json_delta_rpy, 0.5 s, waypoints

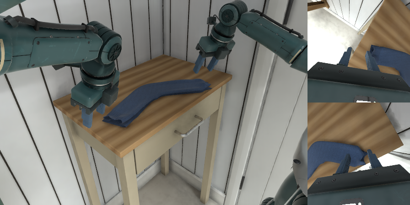R 438 -220 863, 40 -1 -92, -25 -96 -10, 51. L 446 204 873, 36 4 -93, 37 -92 11, 43. Base. Camera 8 390 1192, 64 -55 -54, -67 -74 -3

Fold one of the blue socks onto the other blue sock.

{"right": {"position": {"x": -4.4, "y": -2.6, "z": -42.2}, "rotation": {"roll": 0.0, "pitch": 0.0, "yaw": -1.0}}, "left": {"position": {"x": 0.0, "y": -0.1, "z": -0.1}}, "base": {"forward": 0.0, "left": -0.2, "turn_left": 0.0}}
